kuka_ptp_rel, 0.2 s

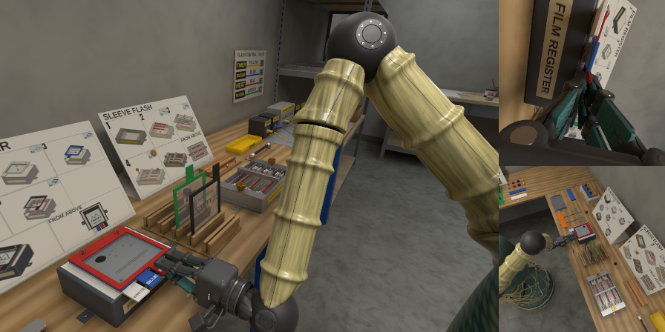R joints 134 -7 44 131 20 92 63, 645 152 940, 97 25 1, -1 -1 100, 3. Torso joints 471. Base. Camera 241 396 1364, 59 -70 -41, -75 -66 6

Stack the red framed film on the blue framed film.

PTP_REL {A1 -0.21, A2 -0.11, A3 -0.22, A4 -0.06, A5 -0.21, A6 0.22, A7 0.10}
GRIP(0.0)
